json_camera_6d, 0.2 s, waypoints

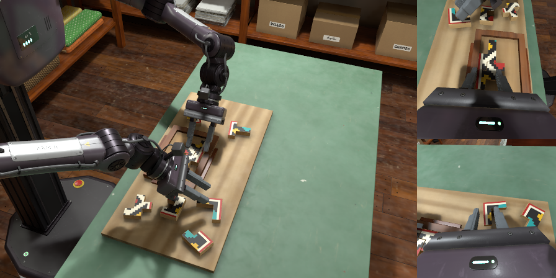R -11 134 992, 76 51 40, -9 70 -71, 33. L -31 18 1133, -23 97 6, -95 -24 22, 43. Base. Camera 1668, 2 -72 -70
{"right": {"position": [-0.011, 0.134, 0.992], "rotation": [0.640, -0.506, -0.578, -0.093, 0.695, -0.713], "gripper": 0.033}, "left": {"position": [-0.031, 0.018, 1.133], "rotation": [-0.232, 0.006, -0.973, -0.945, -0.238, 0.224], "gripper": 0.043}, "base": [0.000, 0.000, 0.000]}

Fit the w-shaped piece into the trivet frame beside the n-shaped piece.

{"right": {"position": [-0.002, 0.147, 1.004], "rotation": [0.641, -0.506, -0.577, -0.093, 0.695, -0.713], "gripper": 0.033}, "left": {"position": [-0.031, 0.019, 1.134], "rotation": [-0.232, 0.005, -0.973, -0.945, -0.238, 0.224], "gripper": 0.058}, "base": [0.000, 0.000, 0.000]}
